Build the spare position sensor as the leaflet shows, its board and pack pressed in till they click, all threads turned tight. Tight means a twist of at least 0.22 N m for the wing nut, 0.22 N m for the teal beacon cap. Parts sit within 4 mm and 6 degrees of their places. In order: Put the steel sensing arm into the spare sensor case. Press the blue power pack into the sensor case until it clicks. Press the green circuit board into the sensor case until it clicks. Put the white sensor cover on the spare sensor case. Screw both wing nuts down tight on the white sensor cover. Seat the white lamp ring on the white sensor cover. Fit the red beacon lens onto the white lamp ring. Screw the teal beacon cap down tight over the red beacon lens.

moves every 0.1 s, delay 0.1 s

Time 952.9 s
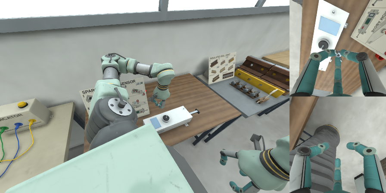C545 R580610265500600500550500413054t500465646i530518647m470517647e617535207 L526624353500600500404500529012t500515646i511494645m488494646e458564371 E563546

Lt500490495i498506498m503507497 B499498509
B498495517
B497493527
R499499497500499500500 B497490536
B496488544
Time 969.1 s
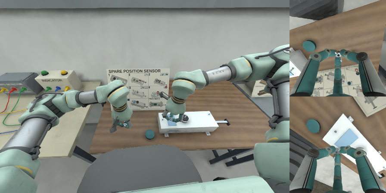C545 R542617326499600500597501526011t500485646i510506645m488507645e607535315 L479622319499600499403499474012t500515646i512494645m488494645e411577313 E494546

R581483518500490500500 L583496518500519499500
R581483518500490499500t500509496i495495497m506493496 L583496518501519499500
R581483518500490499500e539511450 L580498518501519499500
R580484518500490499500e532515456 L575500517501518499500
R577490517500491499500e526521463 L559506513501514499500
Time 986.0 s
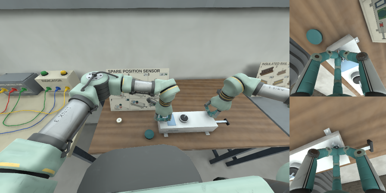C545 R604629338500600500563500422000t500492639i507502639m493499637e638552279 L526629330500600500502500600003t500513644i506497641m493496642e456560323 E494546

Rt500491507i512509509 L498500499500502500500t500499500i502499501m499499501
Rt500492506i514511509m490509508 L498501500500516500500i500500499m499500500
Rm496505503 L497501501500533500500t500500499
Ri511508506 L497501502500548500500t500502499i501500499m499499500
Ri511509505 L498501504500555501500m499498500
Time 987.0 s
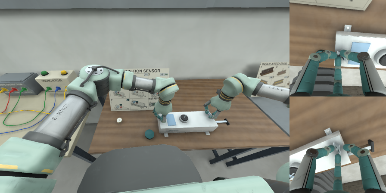C545 R604629338500600500563500422024t500481647i519512648m484510647e638552279 L526629332500600500585500552006t500515644i507494641m492496641e458554323 E494546

L503499502501559500500t500501500m498497502
L504500502500559500500i502503500m498497502e508495498
Re498499503 L504500501500559500500e509498499
L505500500500558500500i502503500m497497502e508496498
L505499499500558499500i502503500e508494498
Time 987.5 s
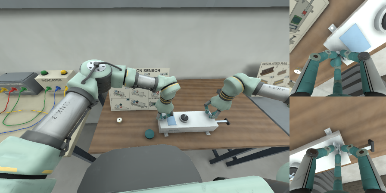C545 R604628338500600500563500422022t500481647i516510647m484510647e639552279 L528628333500600500596500474007t500516644i508494642m492495641e461549322 E494546

L505500498500558499500e508494498
L505500497500558500500t500499500i502504500m496497503e509496498
L504500496500559500500
L504500496500559500500m495498503
L503500495500559500500
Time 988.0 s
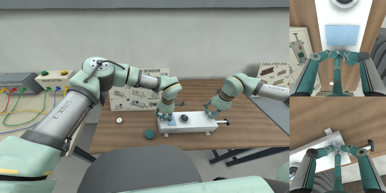C545 R604629338500600500563500422022t500481647i516510647m484510647e638551279 L530629333500600500547500412007t500515644i508495642m492494641e464547322 E494546

L502500494500558500500
L502500493500558500500m494498503
L501500493500558500500
L500500492500558500500
L499500493500556500500
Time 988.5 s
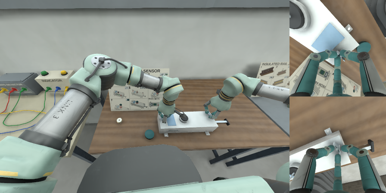C545 R604629338500600500563500422022t500481647i516510647m484510647e638551279 L531629332500600500469500405007t500515644i508495642m491494642e466544321 E494546

L498500494500542500500i502504499m494498503
L498500495500525500500
Li502504500m493499504
hold
Li501504500
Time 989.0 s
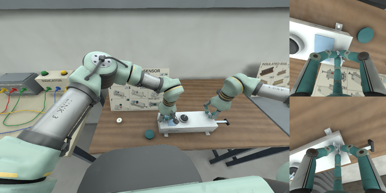C545 R604629338500600500563500422022t500481647i516510647m484510647e638551279 L531629331500600500430500428007t500515644i508495642m491494642e466543321 E494546

hold
L498500498500494500500t500503500i504502500m490497503
L498499498500484500500
L498495498500478500500i505502500m489497503
L498486498500481500500i504501500
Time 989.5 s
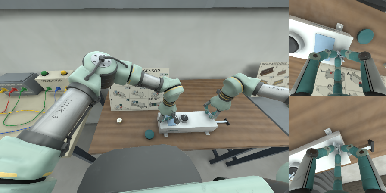C545 R604629338500600500563500422022t500481647i516510647m484510647e638551279 L531629330500600500436500423013t500517644i510495642m487493642e466543321 E494546

L498482498500479500500
L498484499500468500500i501499500m503501499
L497490498500454500500t500502502i503495503m503499500
L497495498500442499500t500504502i504494504m501498501e495507502
L496498498500436499500t500504502i505495504m498498502e495511503
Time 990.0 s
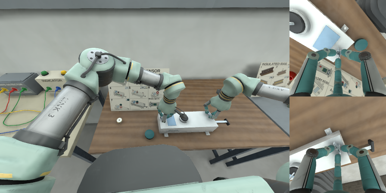C545 R604629338500600500563500422022t500481647i516510647m484510647e638551279 L530624330500600500475500403020t500519645i515493643m483491644e465540321 E494546

L496499498500432500500i504497502m498498501
L496499499500431500500i503498501m498499501
L496498498500430500500
L496499498500431500500t500501500
L496499498500431500500
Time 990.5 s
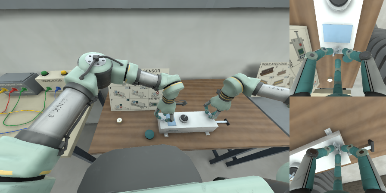C545 R604629338500600500563500422022t500481647i516510647m484510647e638551279 L529624330500600500564500423028t500522646i520489646m481489646e463543321 E494546

L496499498500431500500
L496499498500430500500
L496499498500430500500
L496498498500430500500e496516502
L496498498500430500500e496517502
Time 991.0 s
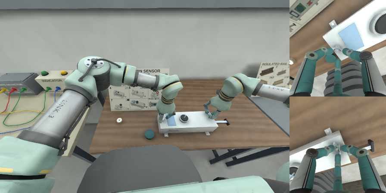C545 R604629338500600500563500422022t500481647i516510647m484510647e638551279 L528624330500600500600500509029t500523646i520489646m481489646e461546322 E494546

L496499498500430500500e495515501
Re499501503 L496499498501431500500e496515501
L496499498500431500500e496515501
L497498499500432500500
L497500499500436500500
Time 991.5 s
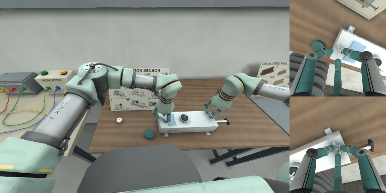C545 R604628338500600500563500422022t500481647i516510647m484510647e638552279 L527623330500600500549500587029t500523646i520489646m481489646e458552323 E494546

R499499499 L497505498500447500500
L498513498500465500500
L498517498500482500500
L498513499
hold
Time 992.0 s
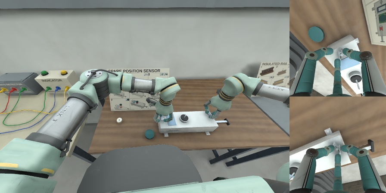C545 R604629338500600500563500422022t500481647i516510647m484510647e638551279 L526627330500600500493500600029t500523646i520489646m481488646e457558323 E494546

L499502499
Lm498500500
hold
L499499499500501500500t500500501i498501500m501502500
L499499500501515500500t500498499i497501499m503502499
L498499501501532500500t500498499
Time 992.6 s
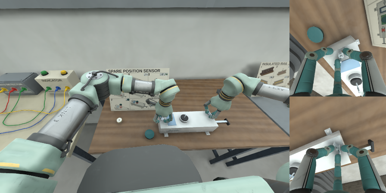C545 R604629338500600500563500422022t500481647i516510647m484510647e638551279 L526629330500600500493500600030t500524647i519489646m480488646e457559323 E494546

L498498502501546500500t500497499i498501499
L498498503500552500500t500499500m501501500
L499498504500554500500m501501500
L499498503500548500500t500501501i501500501m499500501
L499499501500532500500t500499500i499501500m501501500
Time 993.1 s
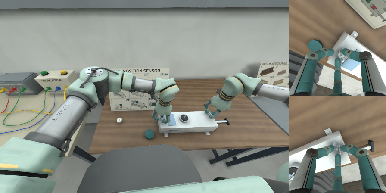C545 R604629338500600500563500422022t500481647i516510647m484510647e638551279 L526629331500600500548500588024t500521646i517490645m483490646e457555323 E494546

L499499500t500501501i502499501m499499501
Lt500498499i498501499m502501499
Lt500500501i500499500m499500500
Lt500498499i498501499m502501499
hold
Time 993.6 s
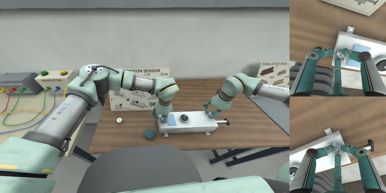C545 R604629338500600500563500422022t500481647i516510647m484510647e638551279 L526629332500600500570500571024t500521647i516490646m483490646e458553323 E494546

L499498499500511500500t500499500i501500501m499499501
L500498501500528500500
L501498502500544500500t500501501
L502498503500552500500
L502498502500555500500
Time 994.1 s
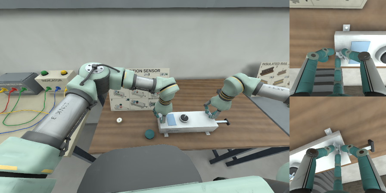C545 R604629338500600500563500422022t500481647i516510647m484510647e638551279 L526629332500600500589500546024t500520647i517490646m483490647e459552323 E494546

L503498502500556500500
L503499501500557500500
L503499501500557500500
L504499500500557500500
L504499499500557499500
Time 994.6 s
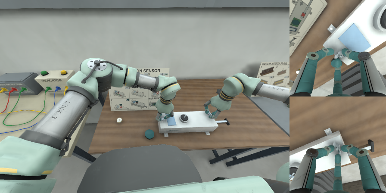C545 R604629338500600500563500422022t500481647i516510647m484510647e638551279 L528629333500600500595500470024t500520647i517490647m482490647e462548322 E494546

L504498498500557499500
L504498497500557500500
L503498496501557500500
L503499495500557500500
L502498494500557500500
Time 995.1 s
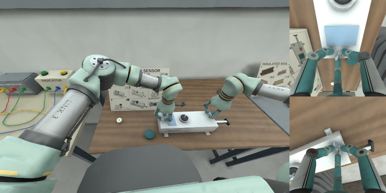C545 R604629338500600500563500422022t500481647i516510647m484510647e638551279 L530629333500600500546500411025t500520647i517490647m482489647e464545321 E494546

L501498494500557500500m501501500
L501498494500557500500
L500499494500557500500
L499499494500556500500
L499499494500556500500m501501499
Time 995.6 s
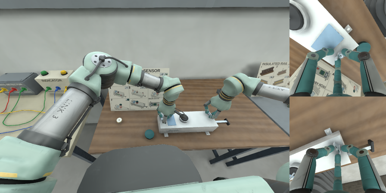C545 R604629338500600500563500422022t500481647i516510647m484510647e638551279 L531629331500600500468500405025t500520647i517490647m482490647e466543321 E494546

L498498495500546500500
L498498496500529500500m502500499
hold
hold
L499499499
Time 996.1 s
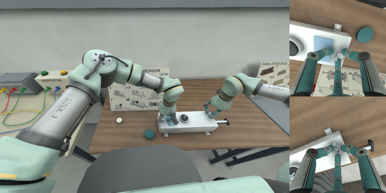C545 R604629338500600500563500422022t500481647i516510647m484510647e638551279 L531629330500600500428500431025t500520647i517490647m481490647e467541320 E494546

Lm503501499
L499498499500498500500t500503500i503498500m501499499
L499498499500488500500t500504500
L499495499500479500500
L499487499500480500500m500499499e499499500
L499481498500482500500
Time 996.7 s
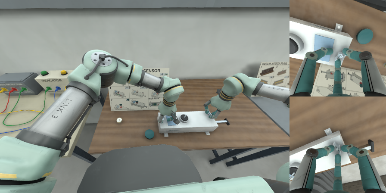C545 R604629338500600500563500422022t500481647i516510647m484510647e638551279 L531629330500600500435500424030t500524647i520489647m481489646e467541320 E494546

L498483498500473500500t500499500m499500501
L497489498500459500500m499500501
L496494498500445500500
L497497498500437500500
L497498498500433500500
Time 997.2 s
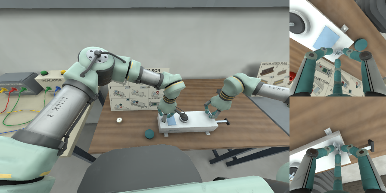C545 R604628338500600500563500422022t500481647i516510647m484510647e638551279 L530623330500600500475500403030t500523647i520488647m481488647e465539320 E494546

L496499498500432500500
L496499498501431500500
L496499498501431500500
L496499499501430500500e495510502
L496499499500430499500e494513503
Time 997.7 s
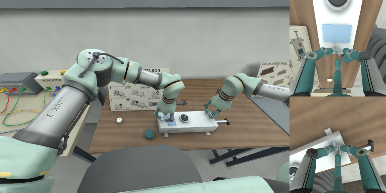C545 R604628338500600500563500422022t500481647i516510647m484510647e638551279 L529623330500600500564500423030t500523647i520488647m481488647e463541321 E494546

L496499499500430499500
L496499498500430500500
L496498498500431500500
L496499498500431500500
L496498498500431500500
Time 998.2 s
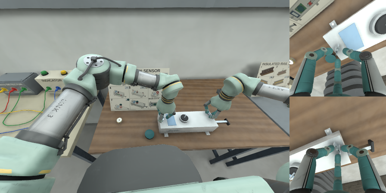C545 R604629338500600500563500422022t500481647i516510647m484510647e638551279 L528624330500600500600500509030t500523647i520488647m481488647e461545322 E494546

L496499498500430500500
L496499498500430500500
L496499498500431500500e496518502
Re499500502 L497499499500435500500e495516501
L497502499500442500500
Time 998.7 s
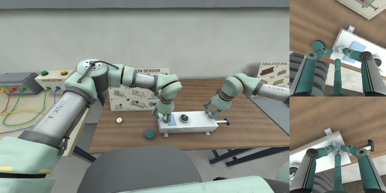C545 R604629338500600500563500422022t500481647i516510647m484510647e638552279 L527624330500600500549500587030t500523647i520488647m481488647e458550323 E494546

L497511499500459500500
L498516498500477500500
L499514499
hold
hold
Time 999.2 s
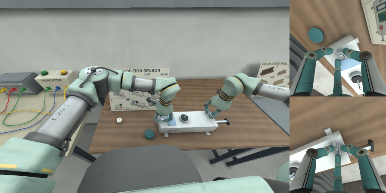C545 R604629338500600500563500422022t500481647i516510647m484510647e638551279 L526628330500600500497500600030t500523647i520488647m481488647e457556323 E494546

hold
hold
L498499500501517500500t500499500
L498499501501534500500t500497499i497502499m503502499
L498499502500547500500t500497500i497501500m502501500
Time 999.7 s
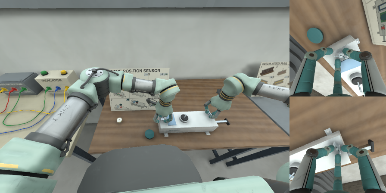C545 R604629338500600500563500422022t500481647i516510647m484510647e638551279 L526629330500600500500500600030t500523647i520488647m481488647e457556323 E494546

L498499503500552500500t500498499i497502499m503502499
L499498504500554500500t500499500i499500500m500501500
L499498504500555500500
L500498503500555500500i500500501
L500499503500555500500
